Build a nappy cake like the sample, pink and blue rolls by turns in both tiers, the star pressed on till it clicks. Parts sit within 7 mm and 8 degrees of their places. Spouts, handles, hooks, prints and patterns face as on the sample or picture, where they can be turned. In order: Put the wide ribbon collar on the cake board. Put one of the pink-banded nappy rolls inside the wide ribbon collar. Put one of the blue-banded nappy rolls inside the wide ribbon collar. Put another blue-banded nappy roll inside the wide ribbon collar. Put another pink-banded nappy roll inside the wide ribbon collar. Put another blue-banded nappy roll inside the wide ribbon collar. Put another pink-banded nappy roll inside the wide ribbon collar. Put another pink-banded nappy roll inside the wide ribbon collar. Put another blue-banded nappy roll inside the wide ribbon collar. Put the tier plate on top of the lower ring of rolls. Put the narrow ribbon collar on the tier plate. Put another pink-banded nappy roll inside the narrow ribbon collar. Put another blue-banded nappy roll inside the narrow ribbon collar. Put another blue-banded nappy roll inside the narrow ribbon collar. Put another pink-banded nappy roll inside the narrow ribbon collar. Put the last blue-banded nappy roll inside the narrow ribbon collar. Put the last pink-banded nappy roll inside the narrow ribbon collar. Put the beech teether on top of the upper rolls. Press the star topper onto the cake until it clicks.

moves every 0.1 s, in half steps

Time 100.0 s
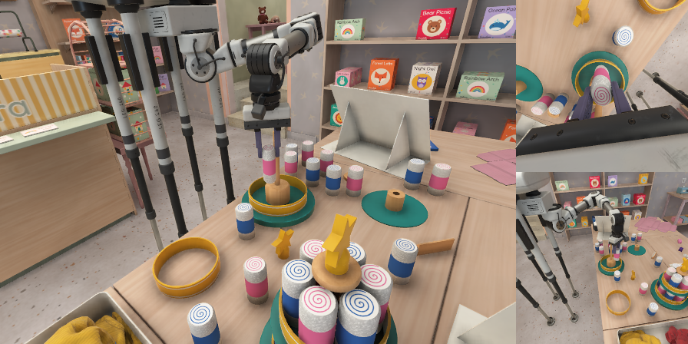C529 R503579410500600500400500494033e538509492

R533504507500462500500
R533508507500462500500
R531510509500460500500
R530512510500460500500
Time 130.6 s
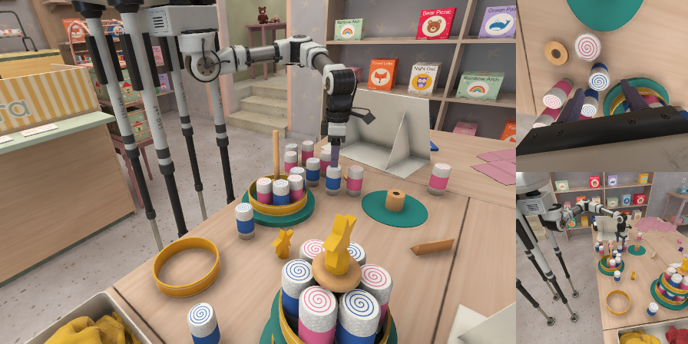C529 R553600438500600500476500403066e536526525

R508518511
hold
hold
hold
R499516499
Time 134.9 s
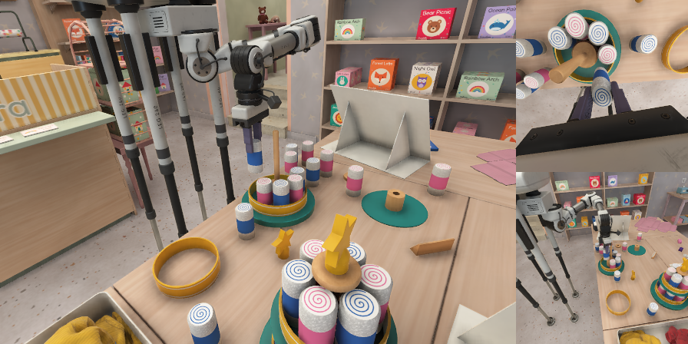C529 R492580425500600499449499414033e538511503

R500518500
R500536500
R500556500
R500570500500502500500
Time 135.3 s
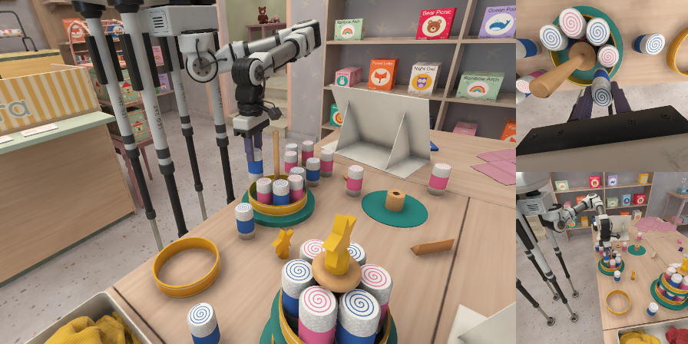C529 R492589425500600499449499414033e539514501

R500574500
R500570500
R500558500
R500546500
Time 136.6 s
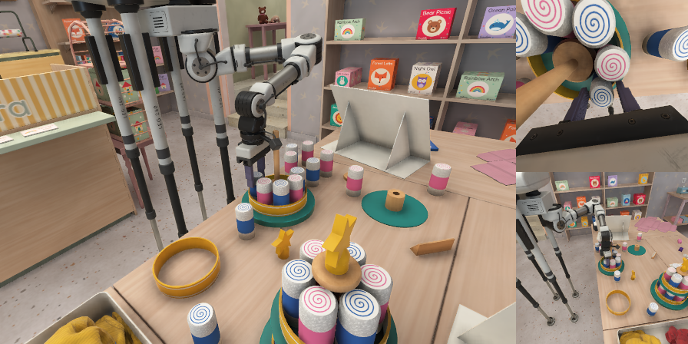C529 R492607426499600499448499414050e540524498

hold
hold
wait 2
R500478500
R501454501
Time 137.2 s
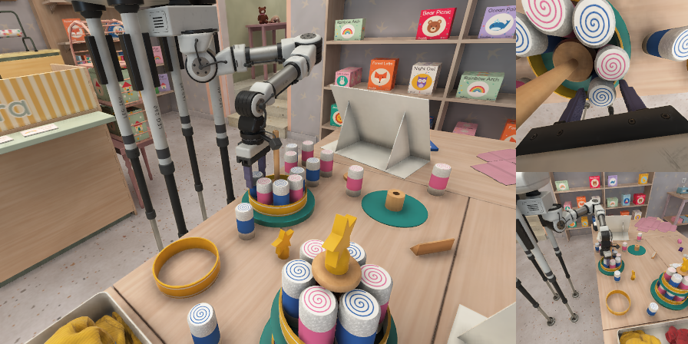C529 R492605425499600499448499414061e540523498

R503444511
R506444525
R517442548e491472571
R531442571500500500506
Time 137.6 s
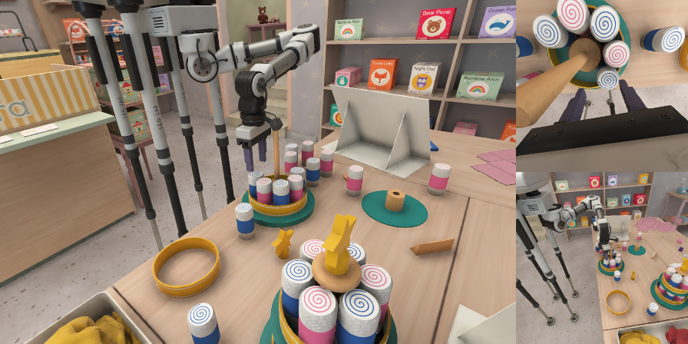C529 R494593431500600499448499414061e539517507

R544452584
R558464584
R573484574
R586502564
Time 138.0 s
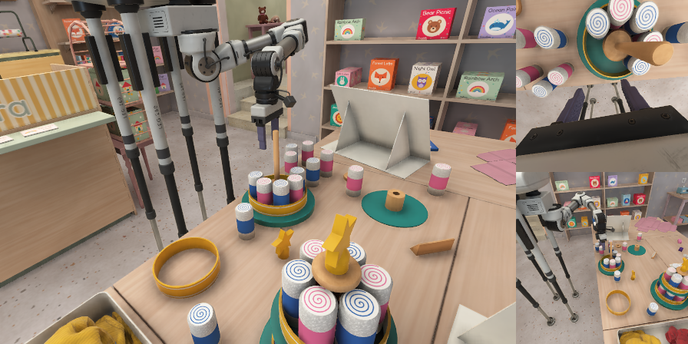C529 R503586446500600498448498414067e532513533

R595518553503500500500
R597526544
R599532540
R597534538
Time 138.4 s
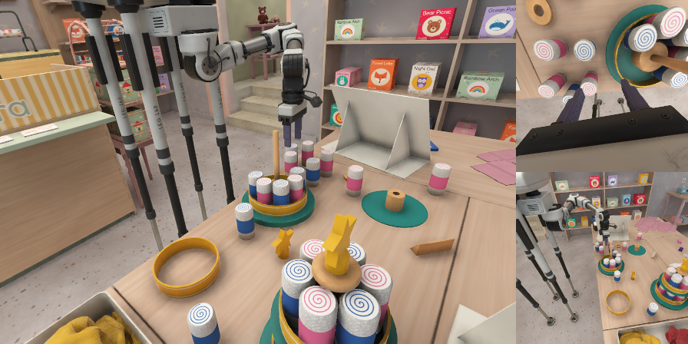C529 R522590456499600499448499414067e525516546

R599534537
R597534536
R590532534
R578530530e497524508
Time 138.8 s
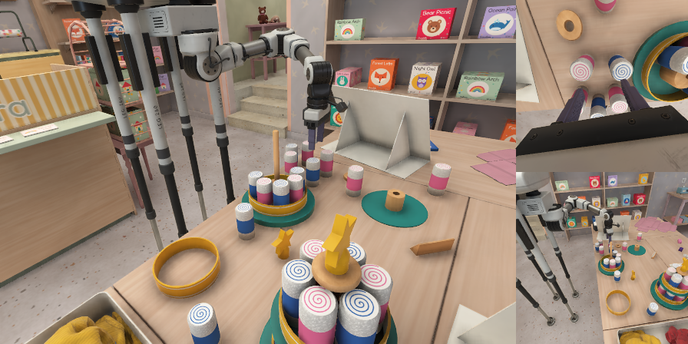C529 R543597464499600499448499414067e523520550

R558524521e500520503
R537518514e500516503
R518508507e501508499
hold
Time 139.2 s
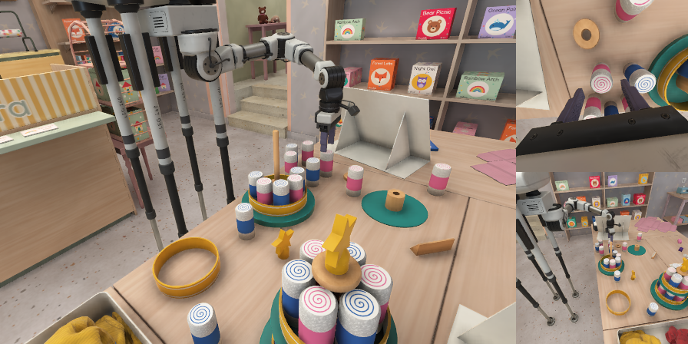C529 R554602469499600499448499414067e523524551

hold
hold
hold
R499516499500502500500
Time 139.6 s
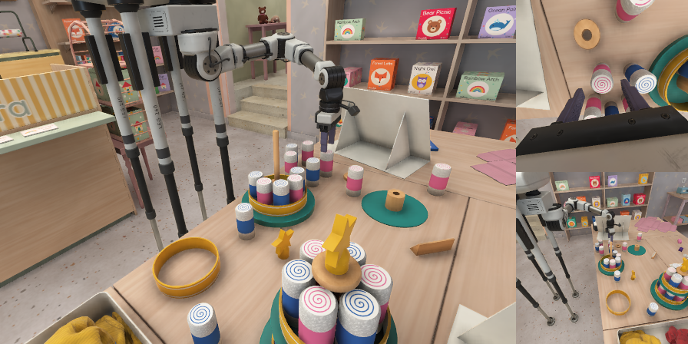C529 R554602469500600500448499414067e523524551

R499532499
R500542500
R501540501
R500532500
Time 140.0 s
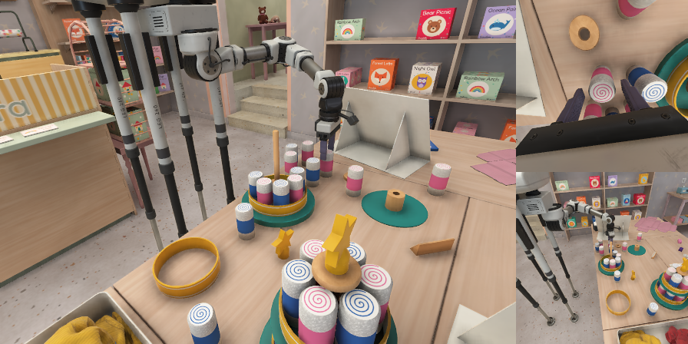C529 R554610469499600500448499415067e524528550

R499522499501500499465
R500512500
R500506500
hold
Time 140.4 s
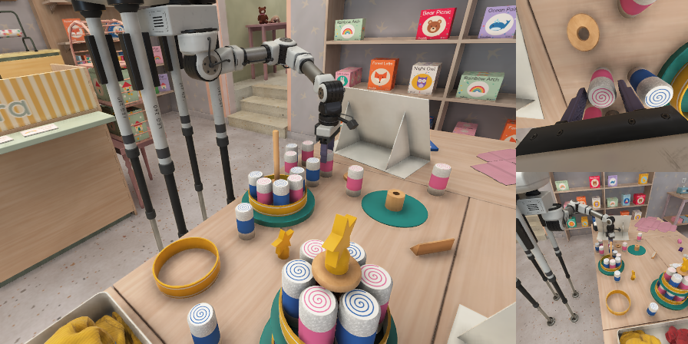C529 R554612469500600500448500415050e524529550

hold
hold
hold
R500500500500500500492
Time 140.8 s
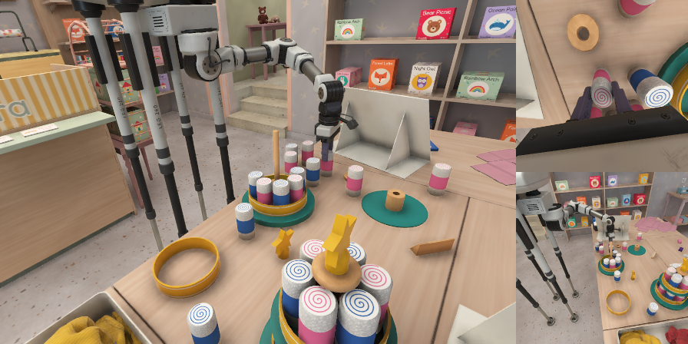C529 R554612469500600500448500415034e524529550

hold
hold
hold
R500478500500502500500
R497452500500506500509
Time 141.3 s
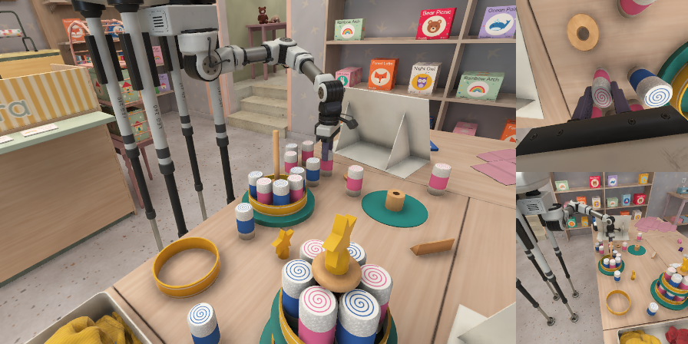C529 R554611469500600500447500415032e524528550

R493424499500518500500
R487408496500528500500
R477402491500532500500
R465406484500534500500
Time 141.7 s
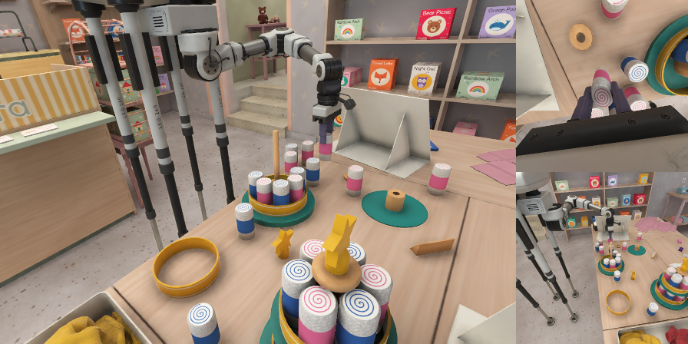C529 R552596468500600500436500423033e522518551

R452420472500534500500
R439438459501534501506
R429462446501534501500
R424480438500534500500
